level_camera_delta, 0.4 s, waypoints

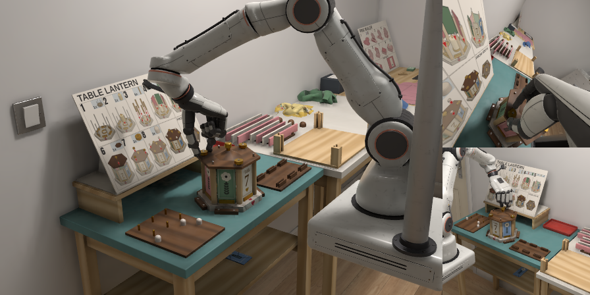R -71 552 1458, 1 100 -1, 74 0 67, 13, tips 21 42 177, 23 90 178, 10 63 98, -14 59 88, -31 58 79. Base. Camera 720, -1 35 94, 100 3 0

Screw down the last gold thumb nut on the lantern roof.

R500500500500500500487t483510500i517490500m500500499r500500500l501500499 B500500500
